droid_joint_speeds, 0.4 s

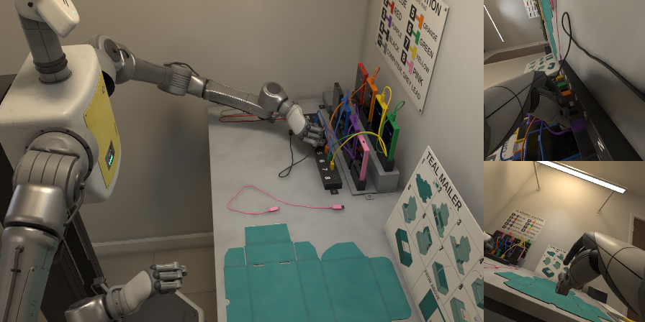R joints -15 69 -69 120 -111 -75 145, 275 -239 99, 84 31 -44, 47 -2 88, 9, tips 17 33 122, 18 68 124, 7 47 81, -11 44 71. L joints 26 48 -38 69 -44 30 19, 735 302 55, 89 -9 -45, 9 100 -2, 0, tips 18 -41 121, 19 -66 122, 7 -49 68, -11 -47 60. Torso joints 802. Base. Camera 399 -912 1025, 3 76 -65, 100 -8 -4

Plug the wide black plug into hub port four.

[-0.01, 0.00, 0.00, 0.00, -0.01, -0.01, 0.01, 0.91, 0.000, 0.000, 0.000, 0.000, 0.000, 0.000, 0.000, 0.000, 0.000, 0.000, 0.000, 0.000, -0.05, 0.06, 0.00, 0.14, -0.03, -0.07, 0.06, 1.00, -0.002, 0.011, 0.007, -0.003, -0.009, 0.008, 0.000, 0.000, -0.003, 0.000, 0.000, 0.000, 0.001, 0.001, 0.000, 0.001]
